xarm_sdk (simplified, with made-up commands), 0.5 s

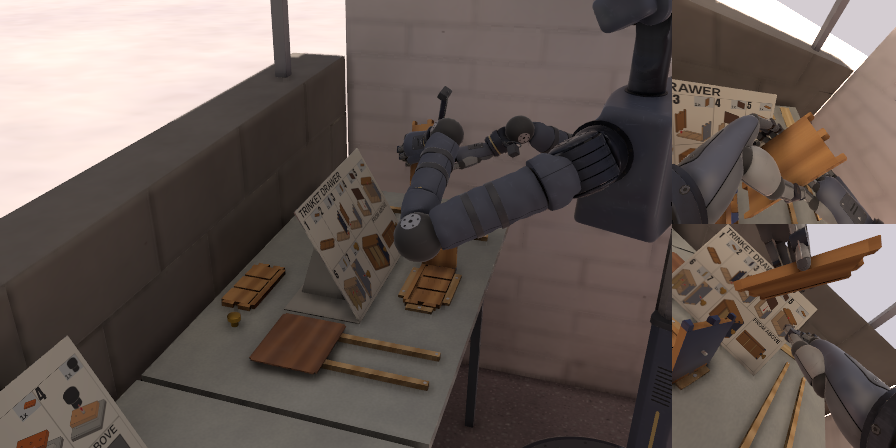R 522 -71 174, 25 18 -95, 78 55 31, 29, tips 55 104 74, 26 141 100, 4 154 102, -18 145 97, -40 123 85. L 540 32 308, 18 -83 -52, -94 -30 14, 84, tips 15 2 124, 21 -97 126, 4 -97 125, -13 -96 122, -28 -94 107. Base. Camera -404 1452 946, 59 -67 -45, -76 -65 -3
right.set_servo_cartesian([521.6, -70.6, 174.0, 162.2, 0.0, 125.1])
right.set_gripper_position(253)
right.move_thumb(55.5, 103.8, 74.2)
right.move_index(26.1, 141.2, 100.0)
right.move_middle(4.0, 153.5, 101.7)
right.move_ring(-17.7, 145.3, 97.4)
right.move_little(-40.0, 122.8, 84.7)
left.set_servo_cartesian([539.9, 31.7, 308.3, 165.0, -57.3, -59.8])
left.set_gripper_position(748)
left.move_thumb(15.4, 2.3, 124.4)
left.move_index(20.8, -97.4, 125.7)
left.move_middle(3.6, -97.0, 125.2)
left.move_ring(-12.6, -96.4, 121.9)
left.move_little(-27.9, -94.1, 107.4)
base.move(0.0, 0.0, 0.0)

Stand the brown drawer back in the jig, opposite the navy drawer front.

right.set_servo_cartesian([521.4, -70.8, 174.1, 162.1, 0.1, 125.1])
right.set_gripper_position(252)
right.move_thumb(55.5, 103.7, 74.2)
right.move_index(26.4, 143.8, 96.3)
right.move_ring(-17.6, 145.2, 97.4)
right.move_little(-40.0, 122.8, 84.6)
left.set_servo_cartesian([539.6, 31.5, 308.7, 165.0, -57.3, -59.8])
left.set_gripper_position(615)
left.move_thumb(16.2, -24.7, 124.4)
left.move_index(20.6, -82.6, 127.5)
left.move_middle(3.7, -88.0, 125.2)
left.move_ring(-12.1, -92.0, 122.3)
left.move_little(-27.9, -94.2, 107.7)
base.move(5.0, 0.7, 14.5)
